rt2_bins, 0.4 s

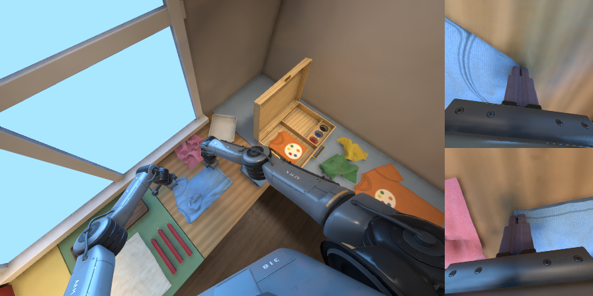R 499 -78 14, 0 0 -100, -94 -34 0, 2. L 488 182 14, 0 0 -100, 94 33 0, 2. Base. Head -25 67. Camera 214 -24 948, 36 -17 -92, -42 -91 0

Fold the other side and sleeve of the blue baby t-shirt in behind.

0 126 127 136 131 115 128 255 121 126 156 131 115 128 250 128 128 128 128 128
